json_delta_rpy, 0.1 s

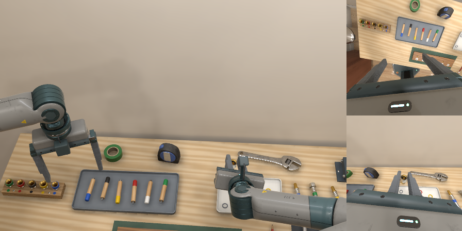R 538 -490 125, 85 -19 -50, -33 -92 -21, 24. L 521 -36 278, 0 0 -100, 0 -100 0, 128. Camera -281 -185 1310, 66 -11 -74, -24 -97 -7

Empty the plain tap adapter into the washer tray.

{"right": {"position": {"x": -12.1, "y": -12.7, "z": -11.8}, "rotation": {"roll": 0.9, "pitch": -0.1, "yaw": -0.7}, "grip": 0.14}, "left": {"position": {"x": -0.1, "y": 0.4, "z": 0.1}}}
